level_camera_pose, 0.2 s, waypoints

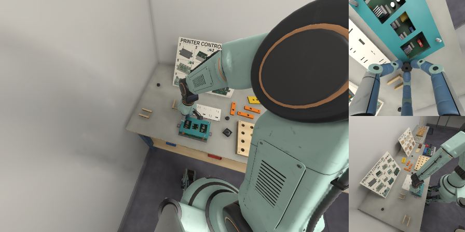R 63 595 305, 0 100 0, -99 0 -15, 20, tips 0 -19 146, 16 9 146, -15 9 146. Base. Camera 669, 0 89 45, 100 0 0
R516649326500600500401500485020t500500500i500500500m500500500 B500500500

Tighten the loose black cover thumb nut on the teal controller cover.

R516649326500600500407500536006t500507497i489494495m509494495
